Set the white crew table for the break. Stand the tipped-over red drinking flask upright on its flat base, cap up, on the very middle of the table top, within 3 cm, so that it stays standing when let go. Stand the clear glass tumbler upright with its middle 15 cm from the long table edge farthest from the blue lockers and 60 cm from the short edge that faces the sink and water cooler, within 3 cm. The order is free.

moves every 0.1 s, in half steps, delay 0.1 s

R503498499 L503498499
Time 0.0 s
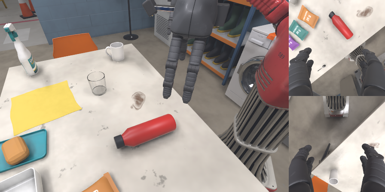C542 R536571447500600500465500406126t518426647i518574647m482574647r482426647e604526491 L520552322500600500535500594126t518574647i518426647m482426647r482574647e593513290

R501504498e488530508 L502504501
R500518500e470580516 L500518500e497520501
R499538502e461616516 L497536501e497536501
R498548504e461622510 L497546501e496546498
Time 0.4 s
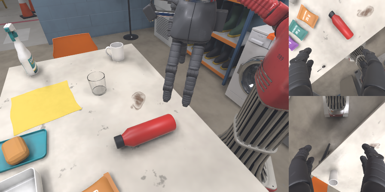C542 R536576447500600500465500406126t518426647i518574647m482574647r482426647e598541494 L520557322500600500535500594126t518574647i518426647m482426647r482574647e593517290

R500550500e464618505 L503548499e495550496
R503544497500500500500e472598499 L505542498500500500500e498548495
R505530498e483564499 L505532498e498542499
R504512500e494528500 L504514500e500528500
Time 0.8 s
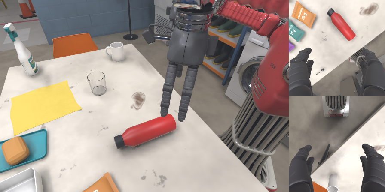C542 R536587447500600500465500406126t518426647i518574647m482574647r482426647e593562495 L520567322501600500535500594126t518574647i518426647m482426647r482574647e593528289

R505498498
L505494498
hold
L500500500
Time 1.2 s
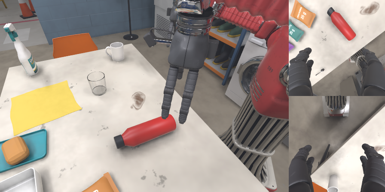C542 R537586446500600500465500406126t518426647i518574647m482574647r482426647e592562495 L521567322500600500535500594126t518574647i518426647m482426647r482574647e593529289

hold
L493504506500494500500t500496500i500504500m500504500r500496500
L479514515501486498500t500493500i500508500m500508500r500492500
L467528523502478496500t500490500i500510500m500510500r500490500
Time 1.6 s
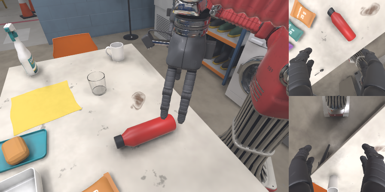C542 R537586446500600500465500406126t518426647i518574647m482574647r482426647e592562495 L518569323501600500530500595124t518570647i518430647m482430647r482570647e591528291

L462540525500470496500t500490500i500510500m500510500r500490500
L464544524500466496500t500491500i500510500m500510500r500490500
L467546523500466494500t500493500i500510500m500510500r500490500
L467548523500466494500t500495500i500510500m500510500r500490500
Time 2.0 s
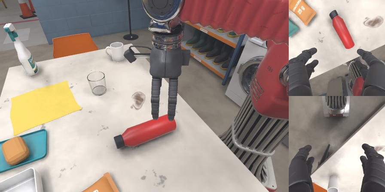C542 R536586447500600500465500406126t518426647i518574647m482574647r482426647e592562495 L510578329506600501507499600099t518558647i518443647m482443647r482557647e583528298

L467550521500466496500t500495500i500504500m500504500r500496500
L469554522502466496500t500494500i500504500m500504500r500496500
L472554521502466496500t500494501i500515500m500515500r500485500
L475560520500464494500t500503500i500501500m500501500r500499500e461530512
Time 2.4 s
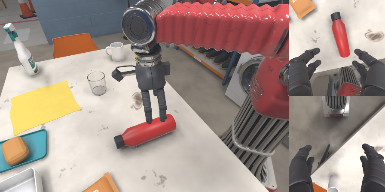C542 R536586447500600500465500406126t518426647i518574647m482574647r482426647e592562495 L503591334510599503480499598083t518551647i518452647m482452647r482548647e575530304

L475566520500466494500t500502500i500498500m500498500r500502500e460536507
L481568516502472496500t500499500i500498500m500498500r500501500
L491562511501480498500t500496499i500498499m500498499r500502499
L497540507500490500500
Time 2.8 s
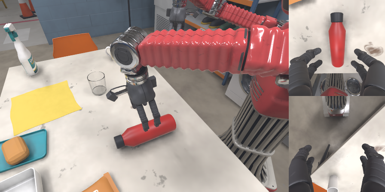C542 R536586447500600500465500406126t518426647i518574647m482574647r482426647e593562495 L499605338513599505460500592083t518551647i518452647m482452647r482547647e568536306

L501516503i500498500m500498500
hold
L503496499r500501500
hold
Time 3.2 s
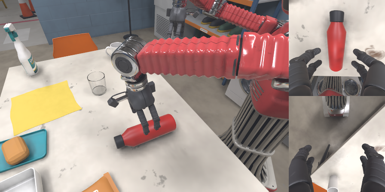C542 R536586447500600500465500406126t518426647i518574647m482574647r482426647e593562495 L498608338512599505459500591084t518550646i518450647m482450647r482550646e567537306

hold
hold
L503494499
hold
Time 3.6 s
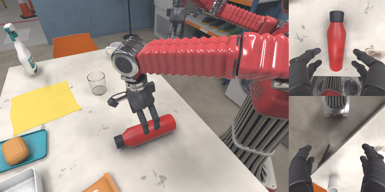C542 R536586447500600500465500406126t518426647i518574647m482574647r482426647e593562495 L498608338512599506459500591083t518549646i518450647m482450647r482550646e567537306

hold
L503500499r500499500
L506524500t500496500i500503500m500503500r500495500
L508552501t500495500i500505500m500505500
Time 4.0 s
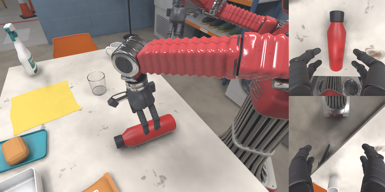C542 R536586447500600500465500406126t518426647i518574647m482574647r482426647e593562495 L499610338512599506459500591082t518549646i518450647m482450647r482549646e567537306

L508564501
L510562502i500505500m500505500r500494500
L510546502t500487499i500522497m500522497r500477497
L508532501t500501500i500502500m500502500r500497500
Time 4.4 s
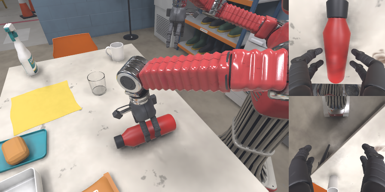C542 R536586447500600500465500406126t518426647i518574647m482574647r482426647e592562495 L500623339513599505459500591066t518542646i518460646m482460646r482539646e566541304

L504516502t500500501i500500501m500501500r500500501
L502510501t500492500i500513499m500512499r500487499
R500498500 L500502500t500474495i500535491m500535491r500465491
L503498499t500464488i500549479m500550479r500449479
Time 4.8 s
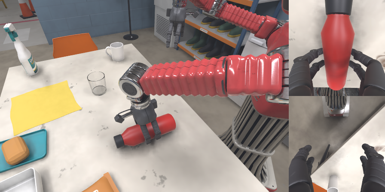C542 R536586447500600500465500406126t518426647i518574647m482574647r482426647e592562495 L501626339513599505459500591059t518538647i518463647m482462646r482538646e565542304

L503500499t500463487i500551477m500552477r500447476
Lr500448477
Li500550478
hold
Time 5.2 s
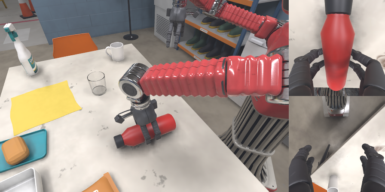C542 R536586447500600500465500406126t518426647i518574647m482574647r482426647e593562495 L501626339513599506459500591057t519537646i518464646m482463646r482537646e565542304

hold
L499476497498498506500
L493450495494498510500
L485430494487498521500
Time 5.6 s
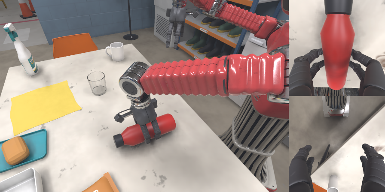C542 R536586447501600500465500406126t518426647i518574647m482574647r482426647e592562495 L500622338509599504458500591057t519537646i518464646m482463646r482537646e567540304

L478424491482496529500e528464501
L475432488481494531500e526474495
L473442487480494533500e522482494
L474452489480496533500e518484494
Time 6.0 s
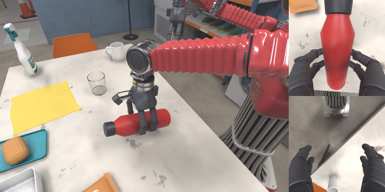C542 R536586447501600500465500406126t518426647i518574647m482574647r482426647e592562495 L493608336487599489454504589057t519537646i518464646m482463646r482537646e572533304

L476456490480496533500e515482500
L477464488480496533500e511488500
L475470488480494533500e506494500
L475472488480494533500e502502496
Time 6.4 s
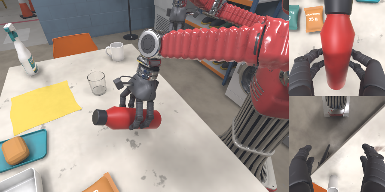C542 R536586447501600500465500406126t518426647i518574647m482574647r482426647e592562495 L487601333464590474450505586057t519537646i518464646m482463646r482537646e575531303

L474474489478496532500e498502499
L475480488478496532500e492508499
L475484488480496533500e490508503
L473490487480494533500e488508508
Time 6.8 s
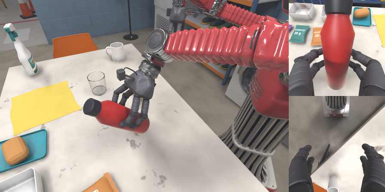C542 R536586447500600500465500406126t518426647i518574647m482574647r482426647e592562495 L480597330446574460446506584057t519537646i518464646m482463646r482537646e574532303

L472492489479494535500e482514508
L474496489480496533500e479516509
L475502488480496533500e475522509
L473506487478496532500e468530510
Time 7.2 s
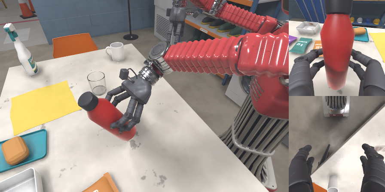C542 R536586447500600500465500406126t518426647i518574647m482574647r482426647e592562495 L473596327432551448441504581057t519537646i518464646m482463646r482537646e569536305

L473510487478496532500e466528519
L472518484479494535500
L473526487480494533500
L478530491483496525500
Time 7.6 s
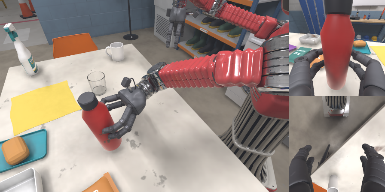C542 R536586447500600500465500406126t518426647i518574647m482574647r482426647e592562495 L467600324425525439437502578057t519537646i518464646m482463646r482537646e561542311

L486534492487498521500
L493520495
hold
hold
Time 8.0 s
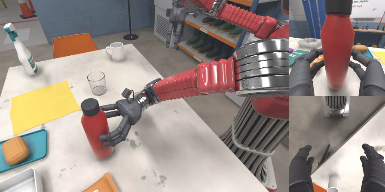C542 R536586447500600500465500406126t518426647i518574647m482574647r482426647e592562495 L464605323424514437436500577057t519537646i518464646m482463646r482537646e556546315

hold
hold
hold
L503510497501500498500
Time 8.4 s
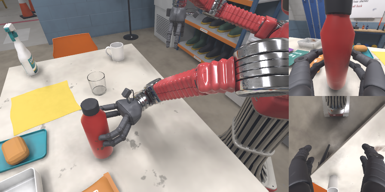C542 R536586447500600500465500406126t518426647i518574647m482574647r482426647e592562495 L464605323424514437436500577057t519537646i518464646m482463646r482537646e556546315

L503522497503500497500
L502522496
L503512499
hold
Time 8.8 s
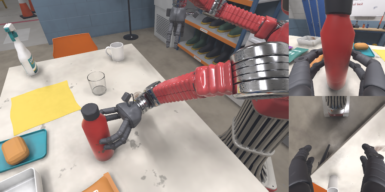C542 R536586447500600500465500406126t518426647i518574647m482574647r482426647e592562495 L464609322424516437436500577057t519537646i518464646m482463646r482537646e555548315

hold
hold
L503506499
Lt500473492i500539487m500541486r500459486
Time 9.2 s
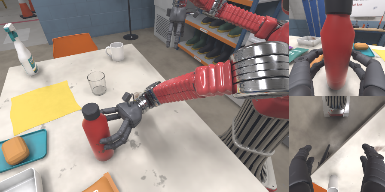C542 R536586447500600500465500406126t518426647i518574647m482574647r482426647e592562495 L464609322424516437436500577057t519537646i518464646m482463646r482537646e555548315

Lt500491499i500514498m500515498r500485498
L503504499t500501500i500500501m500500501r500500501
Lr500501500
L502502496i500500499m500500499
